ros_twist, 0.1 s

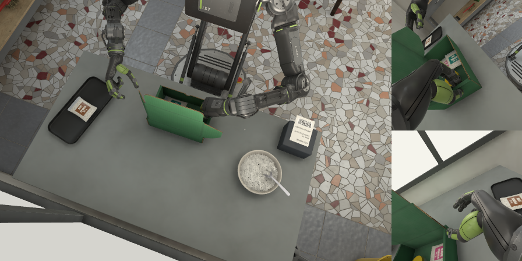R 525 -204 164, 39 81 -43, 90 -43 0, 49, tips 15 15 124, 24 79 125, 6 79 125, -9 40 65, -21 39 59. L 461 110 78, 0 -1 -100, 1 100 -1, 4, tips 15 -36 124, 23 -56 126, 6 -55 125, -10 -43 56, -22 -42 51. Base. Camera 893 154 1134, -30 -7 -95, -34 94 4

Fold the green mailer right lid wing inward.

right_twist: {linear: {x: 0.089, y: 0.035, z: 0.003}, angular: {x: -0.01, y: 0.00, z: 0.68}}
right_gripper: {position: 0.049}
right_thumb: {thumb_x: 0.000, thumb_y: 0.000, thumb_z: 0.000}
right_index: {index_x: 0.000, index_y: 0.000, index_z: 0.000}
right_middle: {middle_x: 0.000, middle_y: 0.000, middle_z: 0.000}
right_ring: {ring_x: 0.000, ring_y: 0.000, ring_z: 0.000}
right_little: {little_x: 0.000, little_y: 0.000, little_z: 0.000}
left_twist: {linear: {x: 0.000, y: 0.000, z: 0.000}, angular: {x: 0.00, y: 0.00, z: 0.00}}
left_gripper: {position: 0.000}
left_thumb: {thumb_x: 0.000, thumb_y: 0.000, thumb_z: 0.000}
left_index: {index_x: 0.000, index_y: 0.000, index_z: 0.000}
left_middle: {middle_x: 0.000, middle_y: 0.000, middle_z: 0.000}
left_ring: {ring_x: 0.000, ring_y: 0.000, ring_z: 0.000}
left_little: {little_x: 0.000, little_y: 0.000, little_z: 0.000}
cmd_vel: {linear: {x: 0.000, y: 0.000}, angular: {z: 0.00}}
